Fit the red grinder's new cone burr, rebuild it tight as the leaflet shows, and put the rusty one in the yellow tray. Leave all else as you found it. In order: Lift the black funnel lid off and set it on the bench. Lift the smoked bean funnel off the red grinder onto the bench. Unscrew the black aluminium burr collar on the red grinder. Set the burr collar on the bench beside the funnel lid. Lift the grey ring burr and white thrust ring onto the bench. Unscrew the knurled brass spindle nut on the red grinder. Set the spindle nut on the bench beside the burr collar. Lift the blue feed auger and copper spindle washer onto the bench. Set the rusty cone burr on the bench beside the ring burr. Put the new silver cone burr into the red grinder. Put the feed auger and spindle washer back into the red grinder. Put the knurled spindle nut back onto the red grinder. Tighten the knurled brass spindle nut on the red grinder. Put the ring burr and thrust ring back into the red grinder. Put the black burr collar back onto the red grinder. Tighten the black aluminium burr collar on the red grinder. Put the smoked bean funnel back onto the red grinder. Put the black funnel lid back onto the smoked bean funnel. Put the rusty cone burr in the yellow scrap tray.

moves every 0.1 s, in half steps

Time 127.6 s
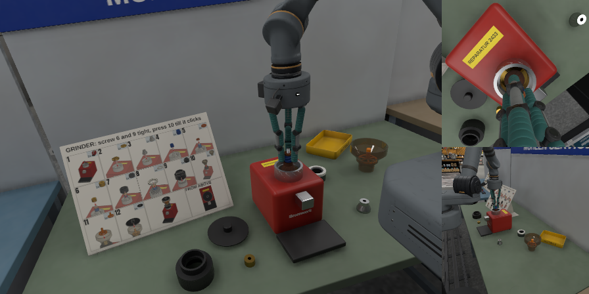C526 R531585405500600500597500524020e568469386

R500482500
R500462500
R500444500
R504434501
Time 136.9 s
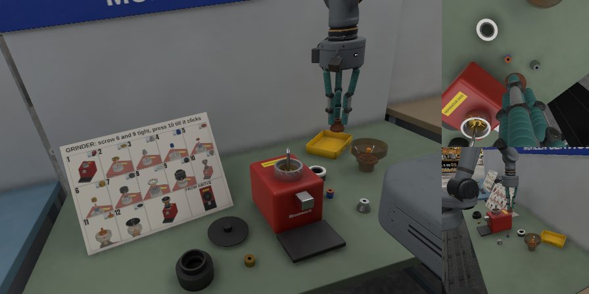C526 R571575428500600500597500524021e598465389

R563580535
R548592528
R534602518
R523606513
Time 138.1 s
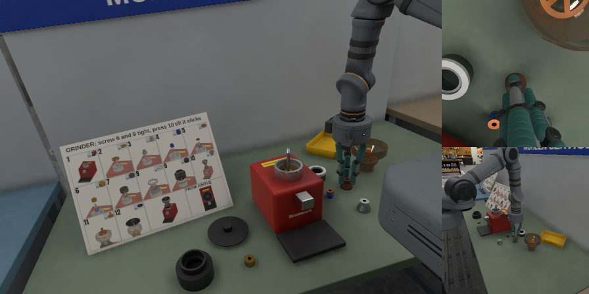C526 R581627434500600501597499524021e590496419

hold
hold
R500500500
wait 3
R500500500500500500514
hold
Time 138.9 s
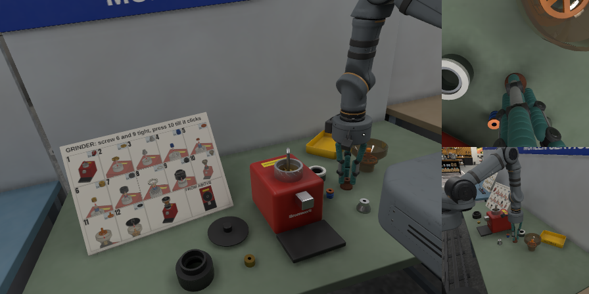C526 R581627434501600500597499524021e590496419

hold
hold
hold
hold
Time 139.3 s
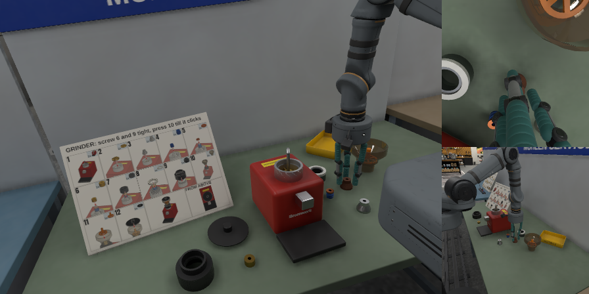C526 R581627434501600500597499524035e590496419

R500490500
R500464500
R499436496
R499416489
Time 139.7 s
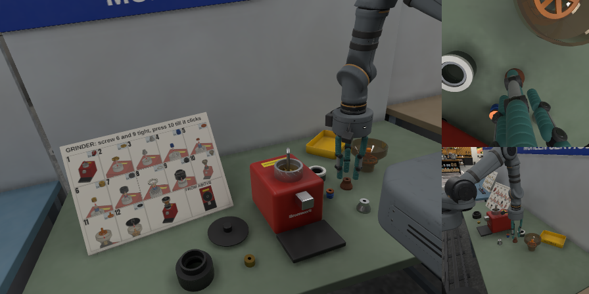C526 R581619434500600501597500524035e591490415

R500414471
R501428444
R502452421
R502482407
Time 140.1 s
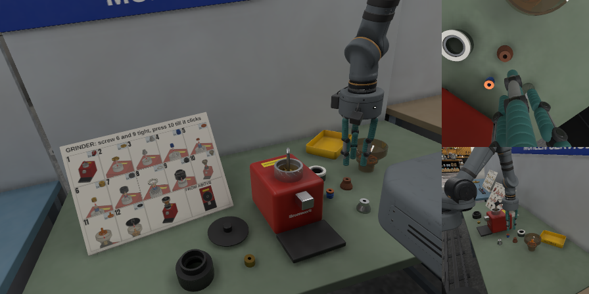C526 R582604423500600501597500523035e595476402

R499514408e492498456
R499544423
R502562442498500501500
R501562469
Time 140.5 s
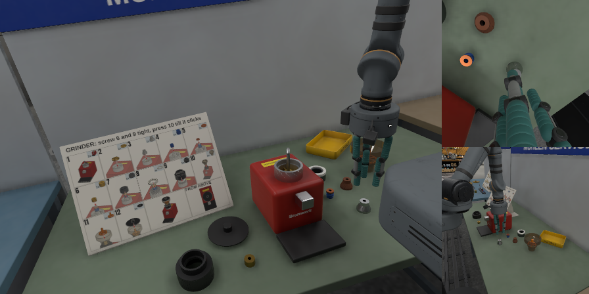C526 R582611406500600501597499524035e591480397

R499548487
R502526494
hold
hold
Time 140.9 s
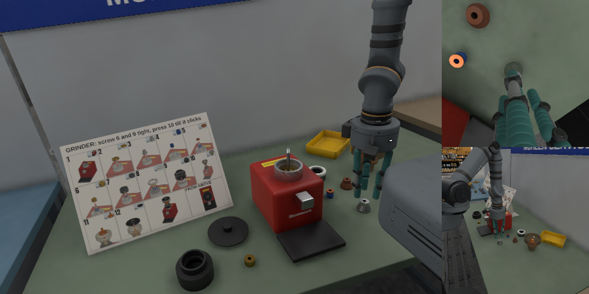C526 R582618405500600500597500524035e589485398

R503522505
R505542512
R505544510
R503534505500500500500
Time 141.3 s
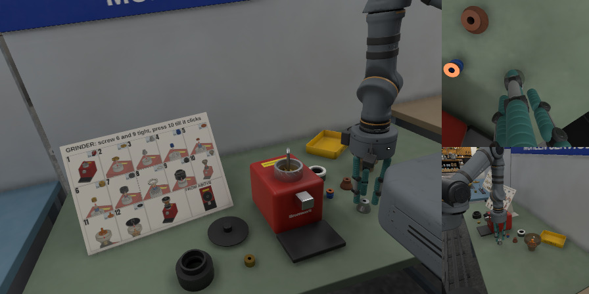C526 R583624406500600500597500524035e587492402

R500518500
hold
hold
R500500500500500500476
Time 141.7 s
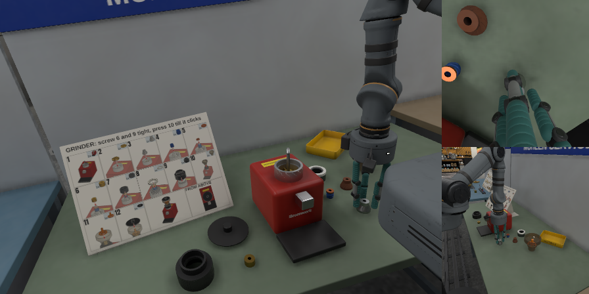C526 R583627406500600500597500524035e586494403

hold
hold
hold
hold
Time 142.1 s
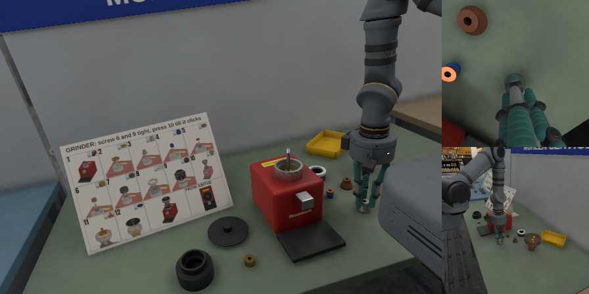C526 R583627406500600500597500524022e586494403

hold
hold
hold
hold
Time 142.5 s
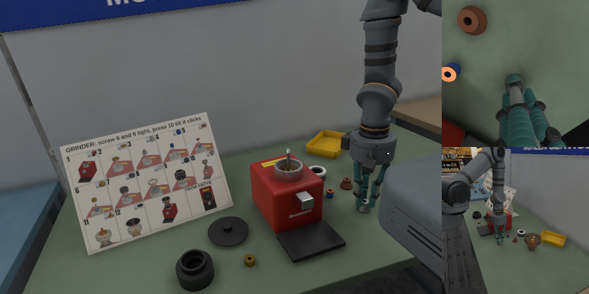C526 R583627406500600500597500524021e586494403

hold
R500474500
R500444500
R500420500
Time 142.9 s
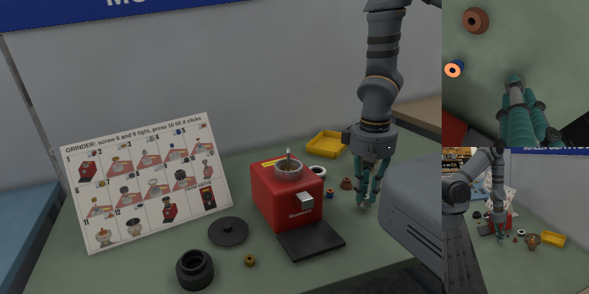C526 R583621407500600500597500524021e588488401

R500406500e548424447
R498400501e556424435
R496398501
R485398500
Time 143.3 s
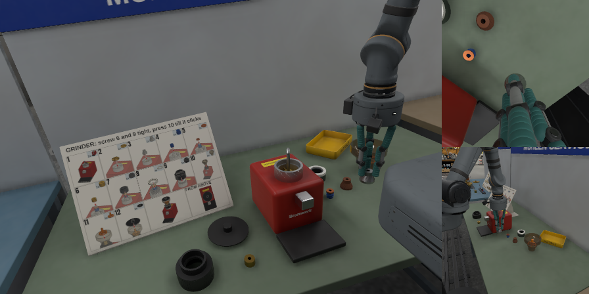C526 R582599406499600500597500524021e600472388

R475402499
R462408502
R448412502501500498500
R431424501
